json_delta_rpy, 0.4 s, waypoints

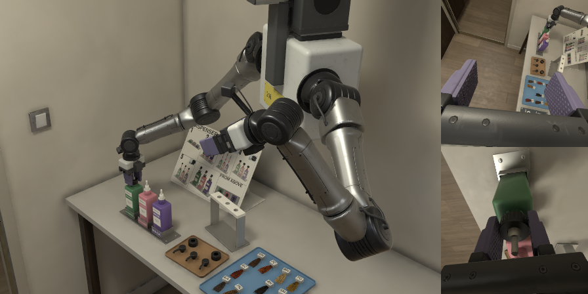R 459 -536 175, 0 0 -100, -88 -48 0, 36. L 389 354 779, 43 -75 -51, -86 -51 3, 94. Base. Camera 743 1351 1313, -29 -84 -46, -95 33 1

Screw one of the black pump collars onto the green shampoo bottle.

{"right": {"position": {"x": -0.4, "y": 0.0, "z": -0.8}, "rotation": {"roll": -0.3, "pitch": 0.0, "yaw": -3.0}, "grip": 0.35}, "left": {"position": {"x": -0.1, "y": 0.0, "z": -0.1}}, "base": {"forward": 0.1, "left": -0.2, "turn_left": 0.0}}
